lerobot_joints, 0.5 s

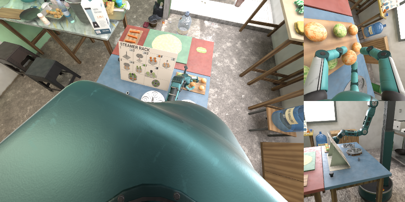R joints -17 12 85 -13 -52 110, 602 21 79, 58 -62 -53, -45 -79 42, 41, tips 0 -30 152, 22 13 150, -26 15 152. Torso joints 725. Base. Head 37 70. Camera 75 33 793, 27 21 -94, 61 -80 0
{"j1.pos": -16.9, "j2.pos": 12.5, "j3.pos": 84.8, "j4.pos": -13.4, "j5.pos": -51.7, "j6.pos": 109.6, "grip.pos": 28, "thumb_x.pos": 0.0, "thumb_y.pos": -30.1, "thumb_z.pos": 152.3, "index_x.pos": 22.1, "index_y.pos": 12.8, "index_z.pos": 150.5, "middle_x.pos": -26.4, "middle_y.pos": 15.3, "middle_z.pos": 152.2, "t1.pos": 724.8, "forward.pos": 0.0, "left.pos": 0.0, "turn_left.pos": 0.0, "pan.pos": 37.3, "tilt.pos": 69.7}

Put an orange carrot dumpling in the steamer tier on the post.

{"j1.pos": -25.3, "j2.pos": -2.1, "j3.pos": 114.0, "j4.pos": -3.9, "j5.pos": -64.6, "j6.pos": 96.1, "grip.pos": 17, "thumb_x.pos": 0.0, "thumb_y.pos": -25.8, "thumb_z.pos": 151.2, "index_x.pos": 21.9, "index_y.pos": 13.0, "index_z.pos": 150.3, "middle_x.pos": -21.7, "middle_y.pos": 13.1, "middle_z.pos": 150.6, "t1.pos": 724.8, "forward.pos": 0.0, "left.pos": 0.0, "turn_left.pos": 0.0, "pan.pos": 37.3, "tilt.pos": 69.7}
